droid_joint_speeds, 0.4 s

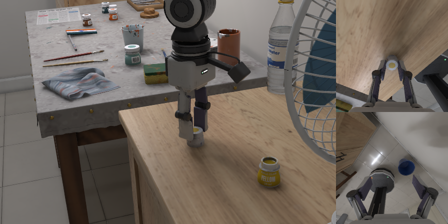R joints 130 0 64 0 -67 0, 679 -248 239, 0 0 -100, 0 -100 0, 96. L joints 124 35 85 -31 -38 -17, 561 497 34, 0 0 -100, -20 -98 0, 30. Torso joints 583. Camera 898 -187 418, -45 79 -42, 88 47 -5

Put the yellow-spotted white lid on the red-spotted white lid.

[0.00, 0.00, 0.00, 0.00, 0.00, 0.00, 0.00, 0.00, 0.00, -0.01, 0.01, -0.01, -0.01, 0.42, 0.000]
